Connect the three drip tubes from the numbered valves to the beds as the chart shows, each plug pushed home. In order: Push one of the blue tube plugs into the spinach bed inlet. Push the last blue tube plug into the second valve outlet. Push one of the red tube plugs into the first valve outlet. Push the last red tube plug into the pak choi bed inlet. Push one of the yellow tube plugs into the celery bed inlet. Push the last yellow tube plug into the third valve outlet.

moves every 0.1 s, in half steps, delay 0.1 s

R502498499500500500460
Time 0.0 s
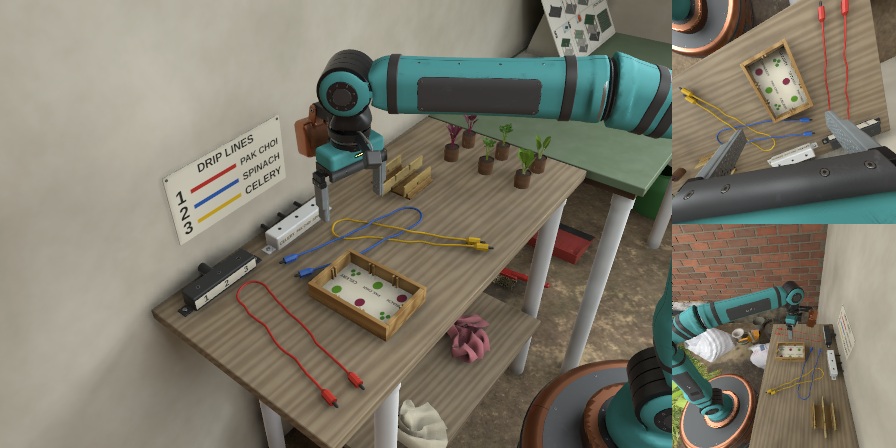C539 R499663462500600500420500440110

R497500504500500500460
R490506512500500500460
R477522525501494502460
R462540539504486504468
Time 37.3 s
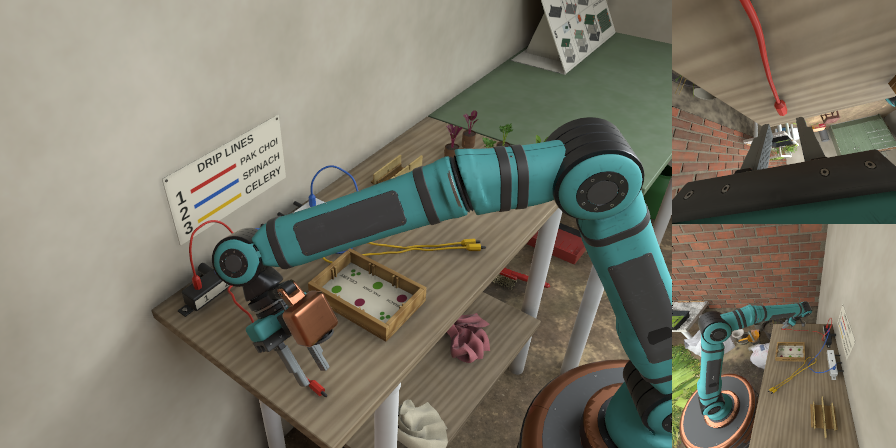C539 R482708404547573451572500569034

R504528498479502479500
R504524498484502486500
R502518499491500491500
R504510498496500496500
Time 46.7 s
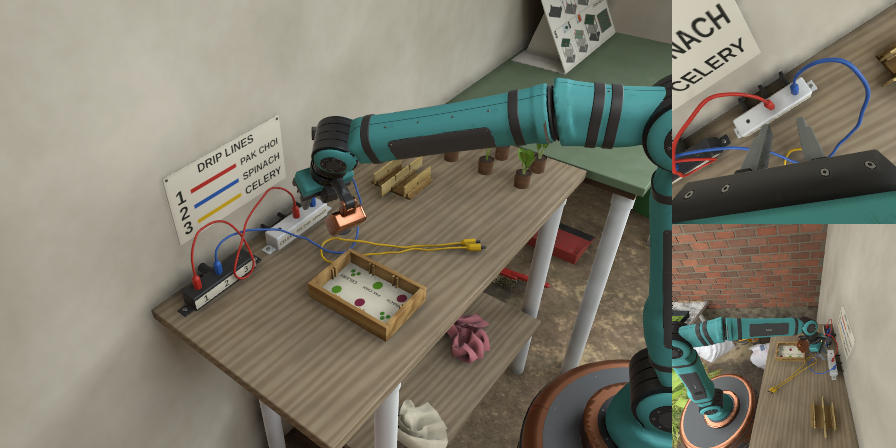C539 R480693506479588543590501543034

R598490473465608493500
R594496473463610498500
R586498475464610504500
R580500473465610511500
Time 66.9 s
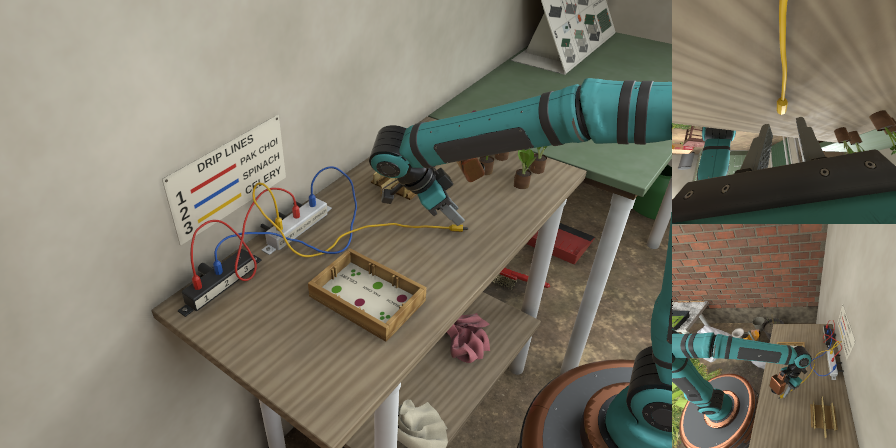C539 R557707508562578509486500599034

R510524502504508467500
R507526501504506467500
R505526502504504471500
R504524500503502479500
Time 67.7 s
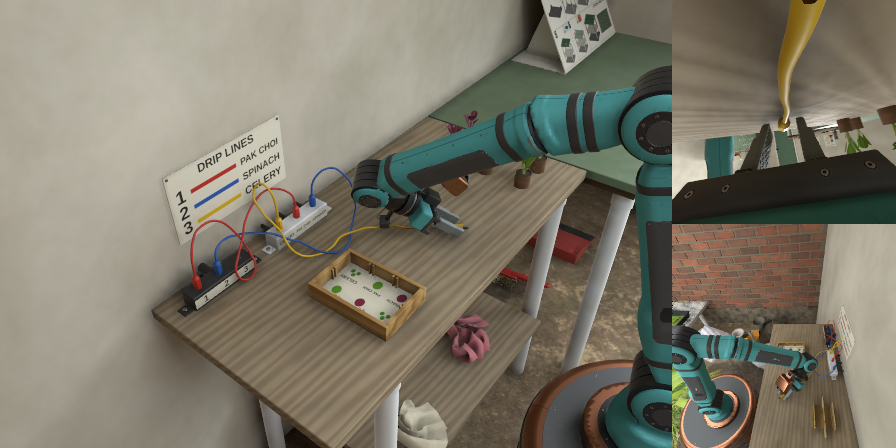C539 R558715508581558507492500600034

R502500499500500500466
hold
hold
hold
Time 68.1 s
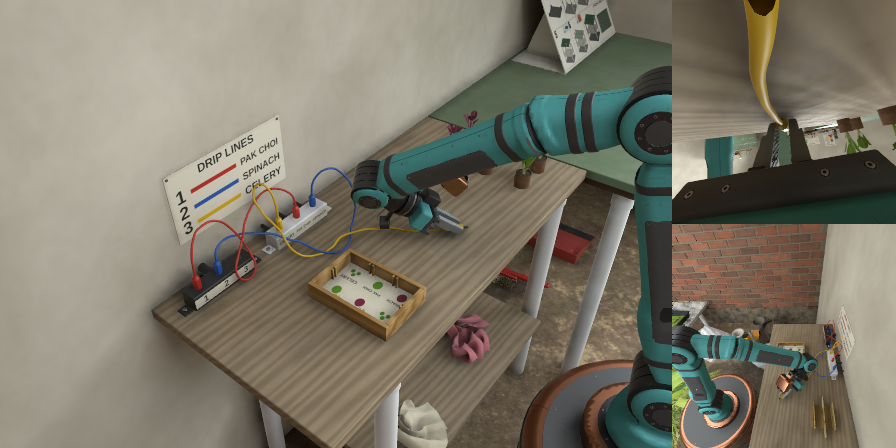C539 R558715508582557507492500600014

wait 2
R502486499500500504500
R500470500500500509500
R500444500499500516500
R497422499498502523500
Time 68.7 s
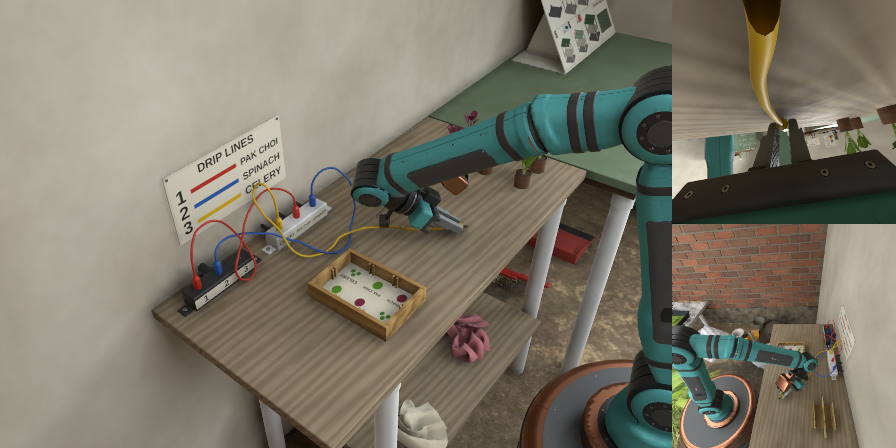C539 R558714508581559507492500600014

R489400496496502533500
R477388489496502542500
R452392479497502548500
R428406467496502551500
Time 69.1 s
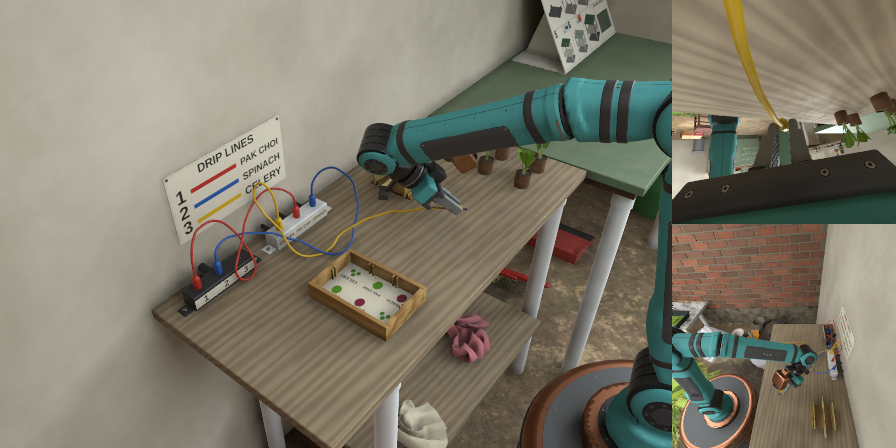C539 R556699507569572505493500600014

R403428459497504553500
R391448452496504555500
R382462447497504557500
R379472446496504560500
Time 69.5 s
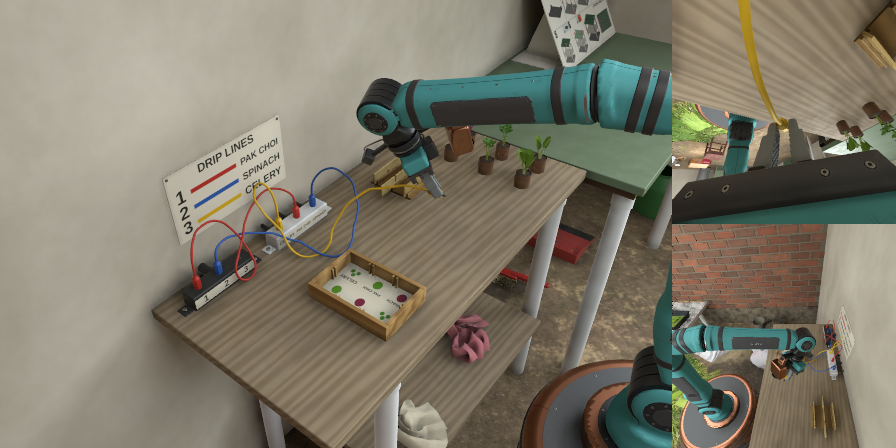C539 R541685501545589503494500600014

R377478445496502560500
R375484446496502560500
R373488447498504559500
R372492445497504557500
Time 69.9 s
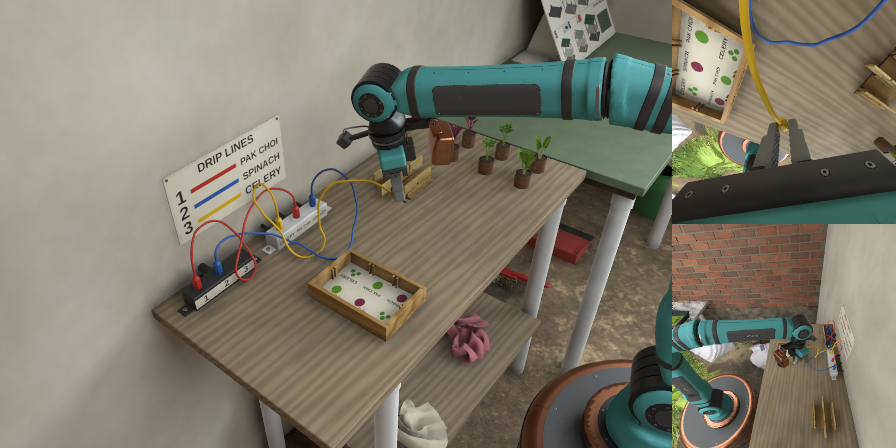C539 R520681492513599501496500600014

R372498445497504557500
R374502445496502555500
R374510445498504555500
R374518445499504552500
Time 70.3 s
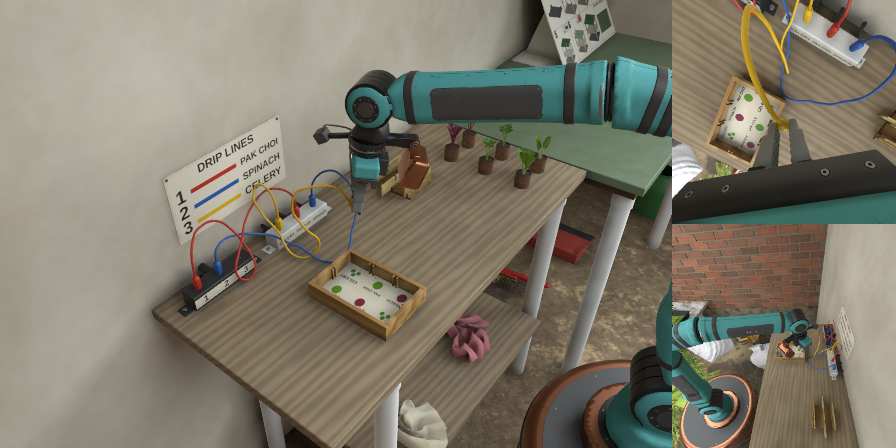C539 R498681483481598500498500600014

R374530445499504547500
R377542445499502543500
R381556450500502536500
R382564456500502531500
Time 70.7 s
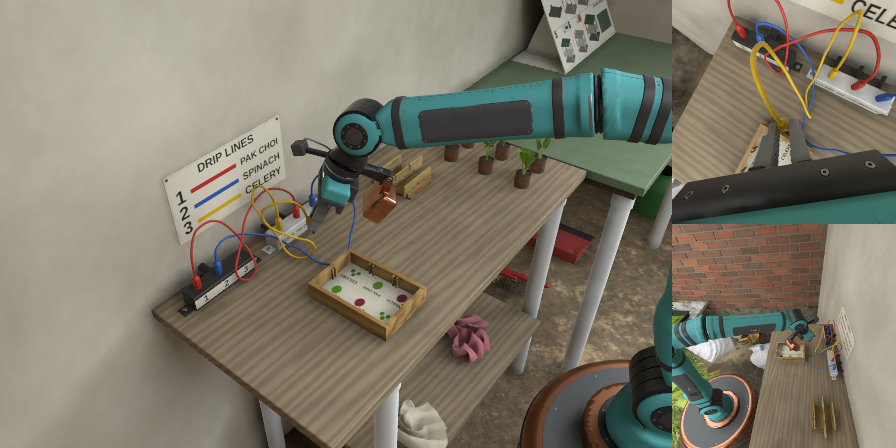C539 R477685474455589500500500600014

R383566471
R383564494
R395550523
R411534547
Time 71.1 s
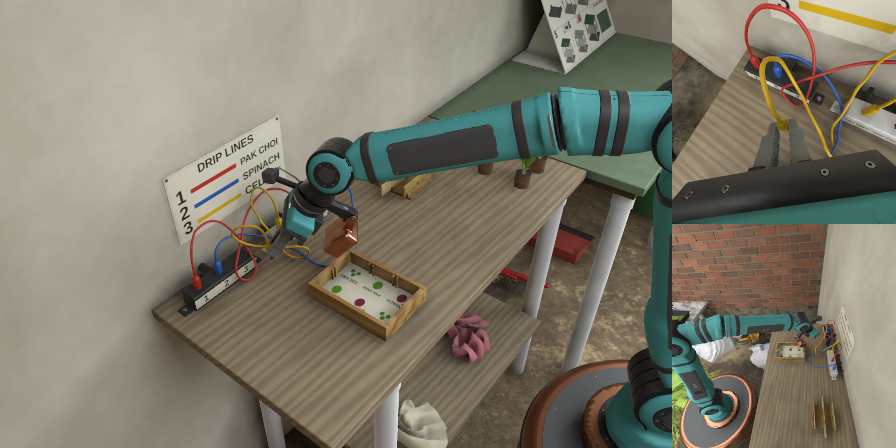C539 R456696469443582501501500600014

R433516554
R451508549
R468504538501500502500
R481500525
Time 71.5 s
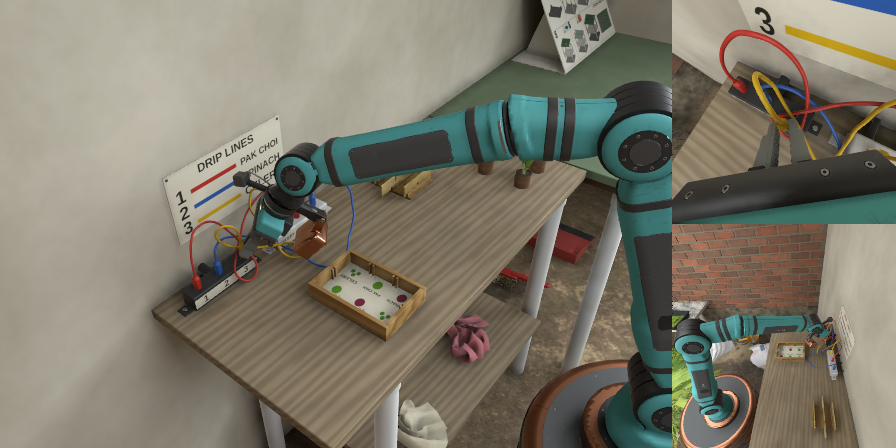C539 R443701477443582500501500600014

R491498513
hold
hold
R502498499
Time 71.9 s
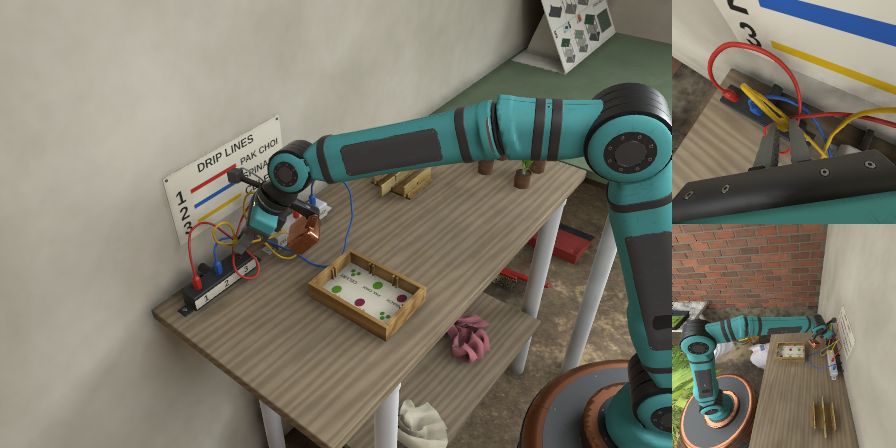C539 R440701480443582500501500600014

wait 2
R501502502
R499506503
R499510503
R500512500
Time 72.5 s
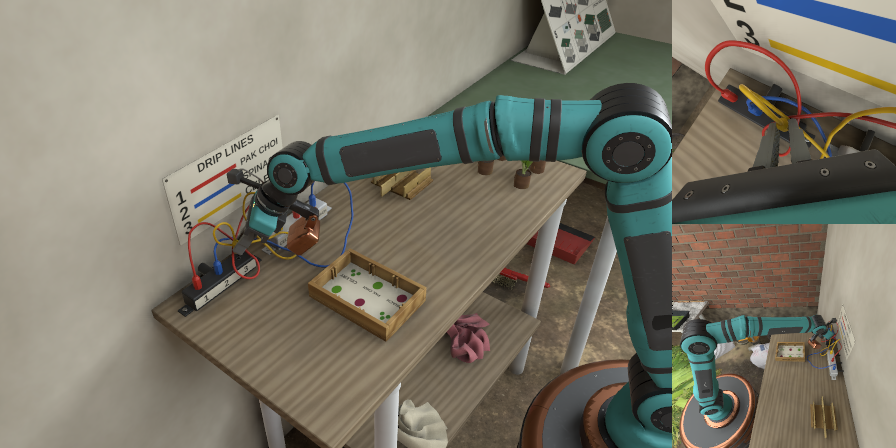C539 R440702481443582501501500600014

R502514499
R502514499
R503516501
R503518501
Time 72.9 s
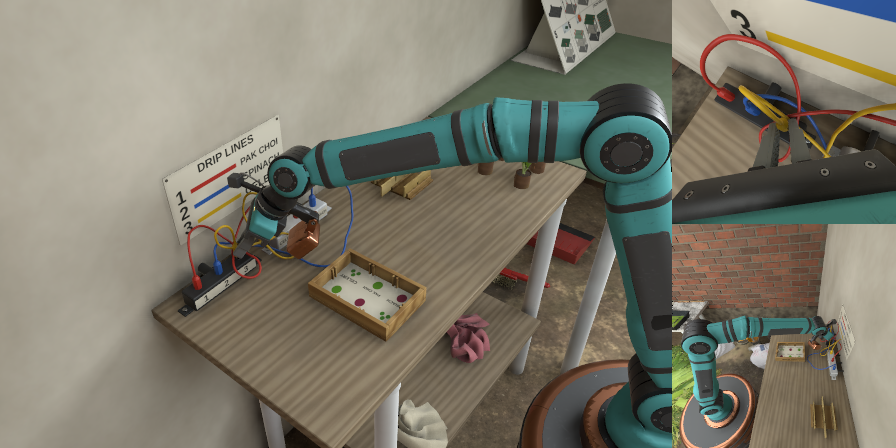C539 R440704481442582501501500600014

R503524501
R503528501
R503530501
R503534501
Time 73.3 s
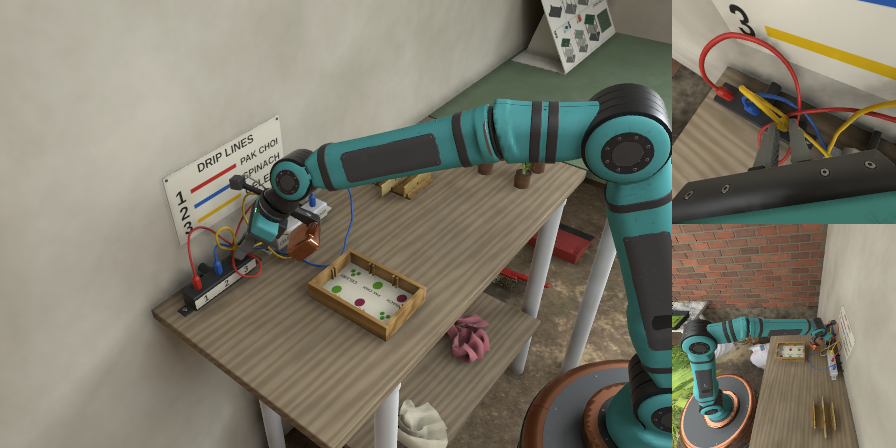C539 R440705480441580501501500600014

hold
hold
R502532499
hold
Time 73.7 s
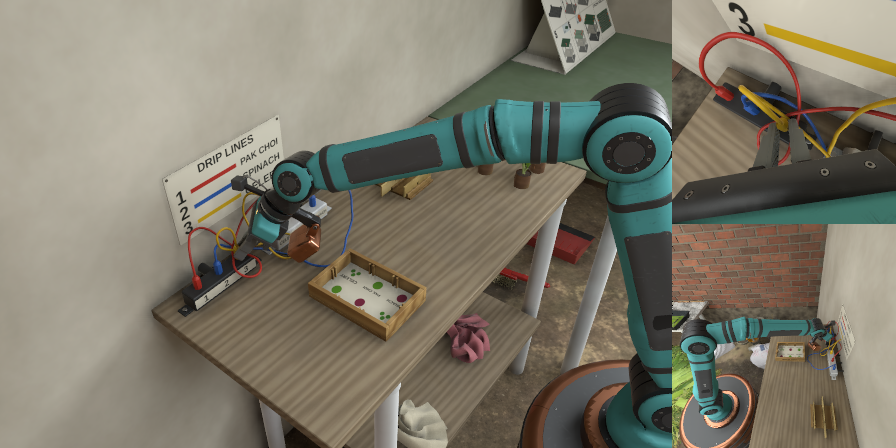C539 R440705480440580501501500600014

hold
hold
R503532501
R503534501
R503538501
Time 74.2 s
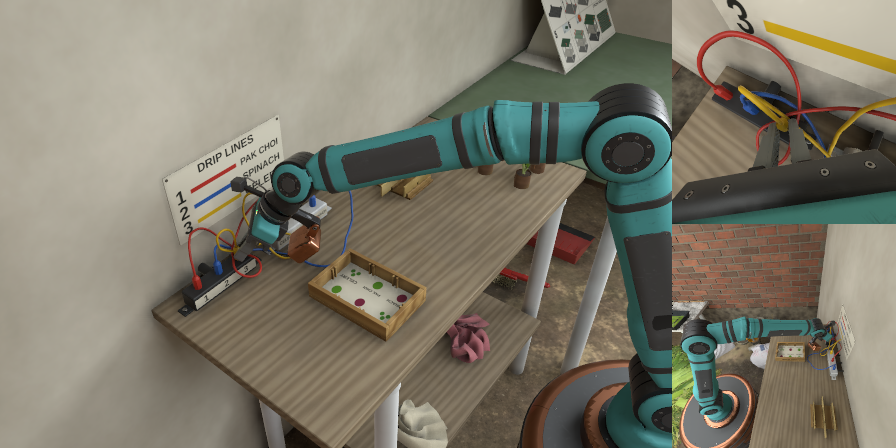C539 R440706480440580501501500600014

R502538499
R502538499
R502538499
hold
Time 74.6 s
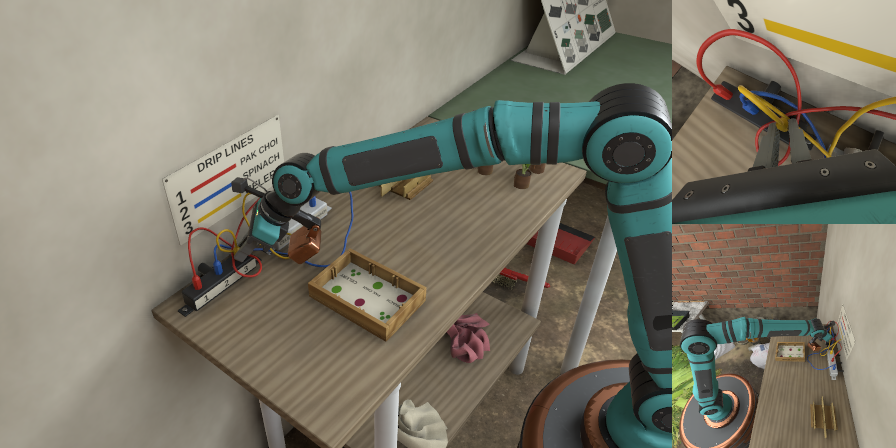C539 R440706480439580501501499600014

hold
R502522499
R502508499
R503500501
R503492501
hold
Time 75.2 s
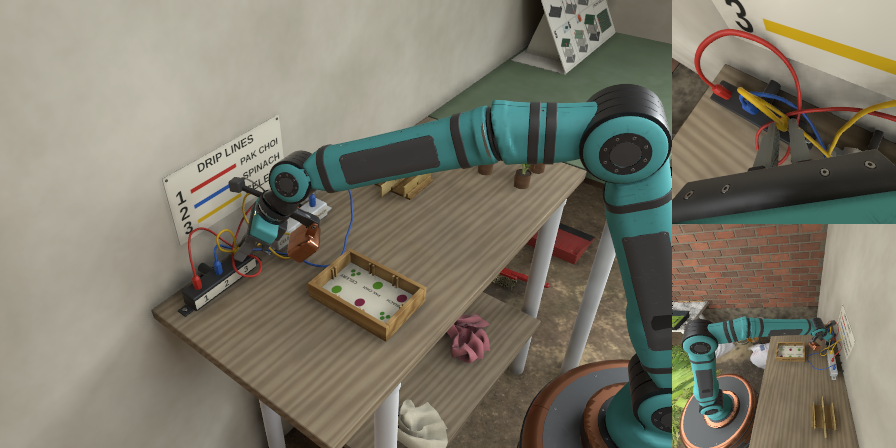C539 R440706480442582501501499600014

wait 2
R504494500
hold
R504494500500500500500
hold
R504494500500500500520
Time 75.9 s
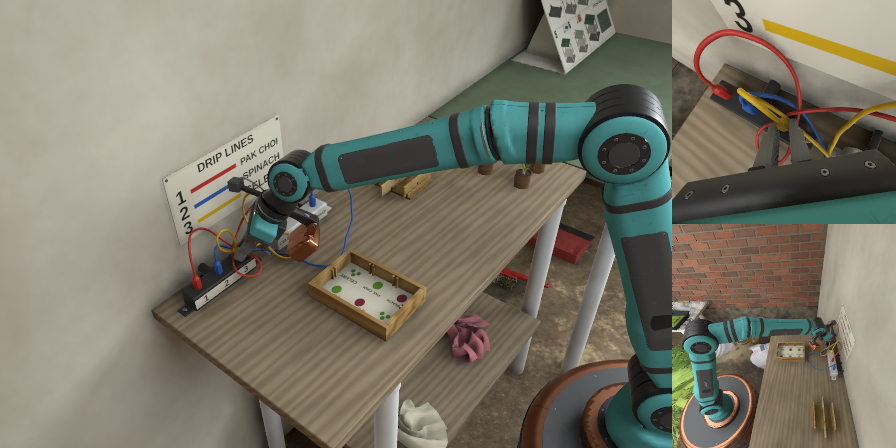C539 R440706480443582501501499600014

hold
hold
hold
hold
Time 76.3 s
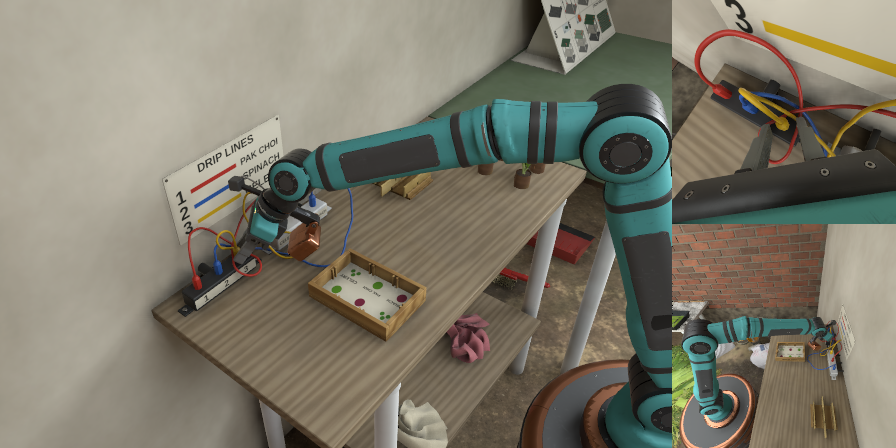C539 R440706481443582501501499600034

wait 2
R509484500
R520468499
R536444500500498500500
R550424497499496498500
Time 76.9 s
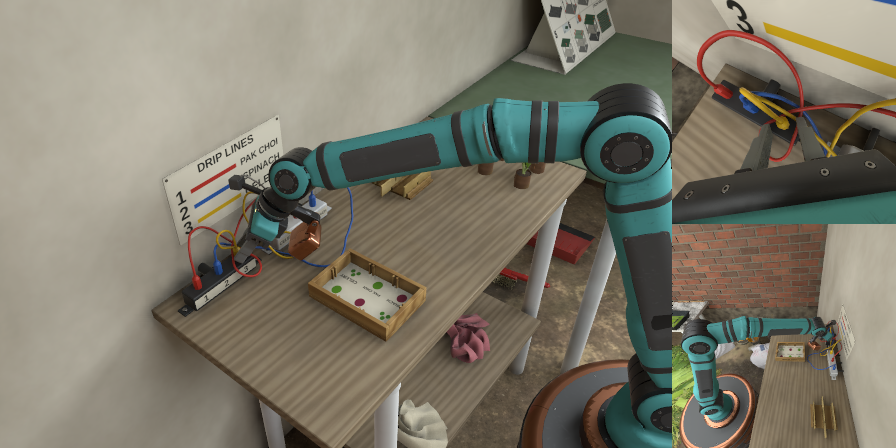C539 R441704481443582501501500600034

R564404493499492494500
R571390485499488489500
R574378474500484487500
R572374466501480484500
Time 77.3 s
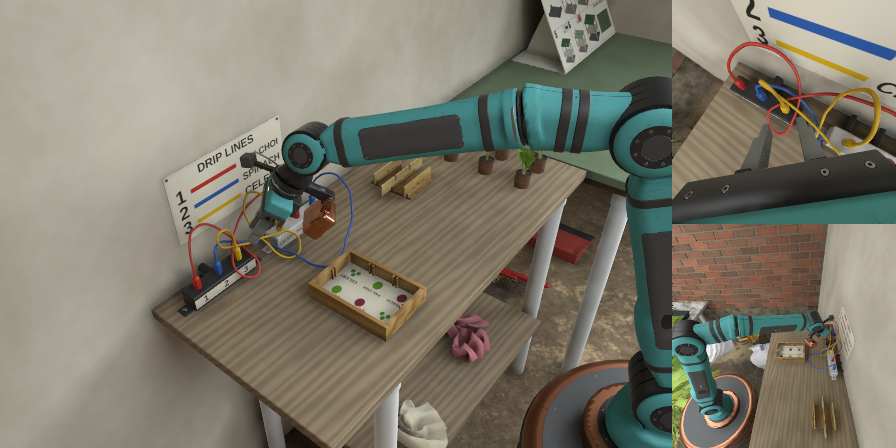C539 R450690480445584498497500600034

R570374461502478481500
R567374460504478480500
R561384461503480483500
R555394463502484486500
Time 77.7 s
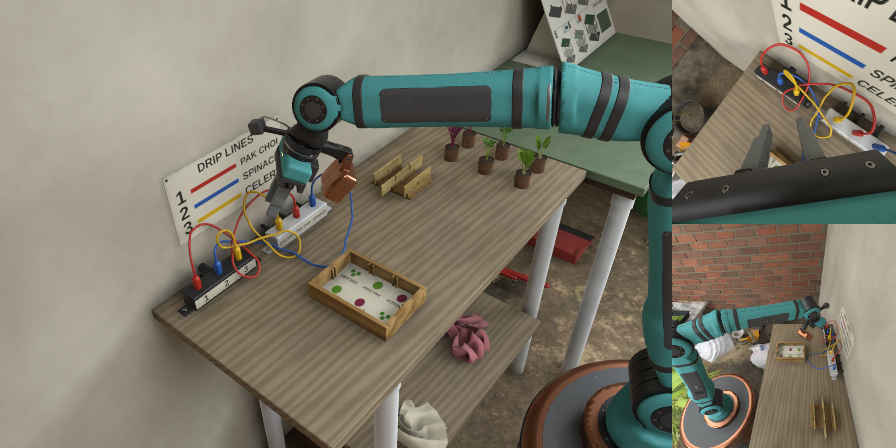C539 R462669473455589493485500599034

R547414468502488490500
R537436475501492493500
R525462483
R515484490
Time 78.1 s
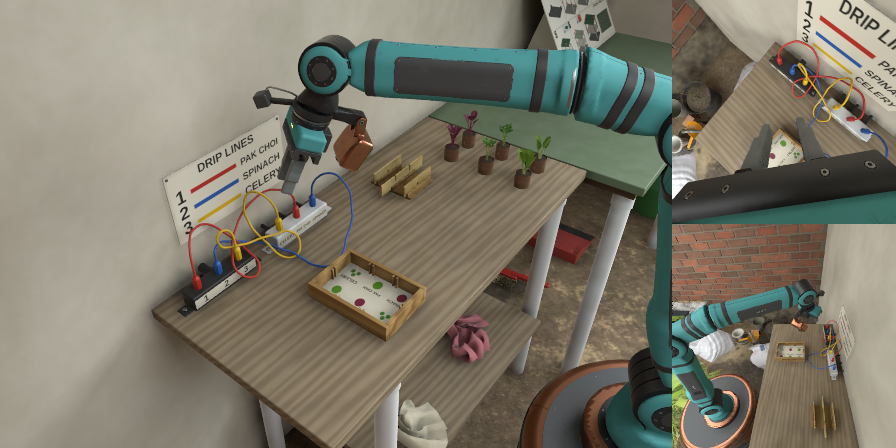C539 R470654468461592491478500597034

hold
hold
hold
hold
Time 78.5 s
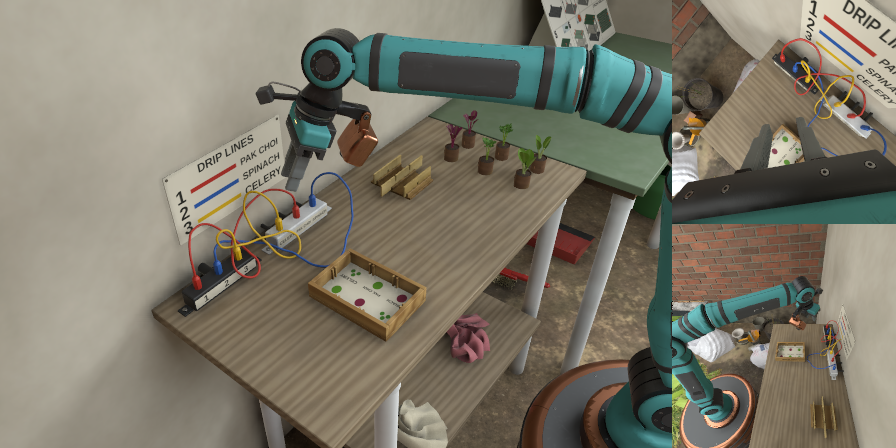C539 R471652467462592491477500597034

hold
hold
hold
hold
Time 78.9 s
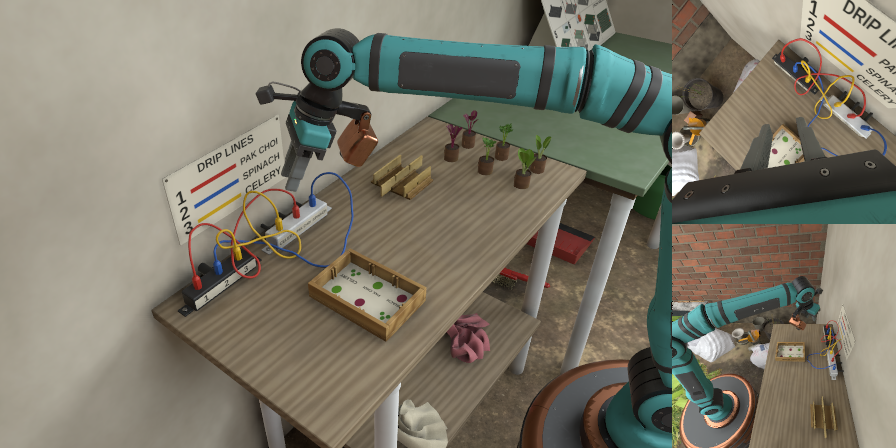C539 R471652467462592491477500597034

hold
hold
hold
hold
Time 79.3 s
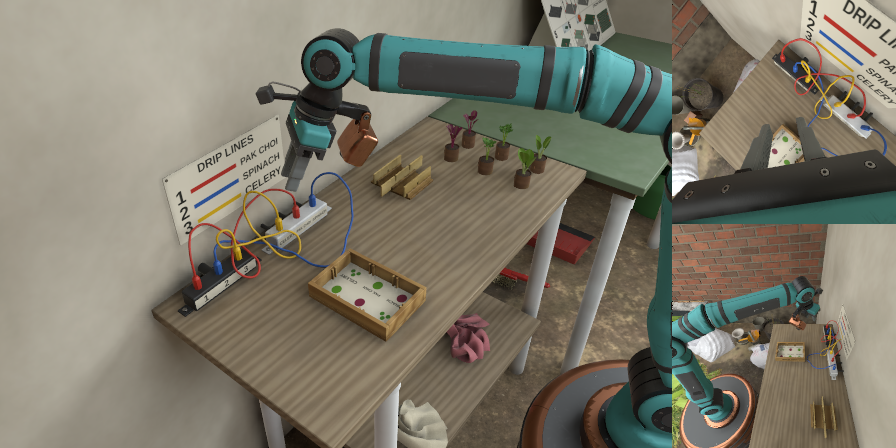C539 R471652467462592491477500597034

done
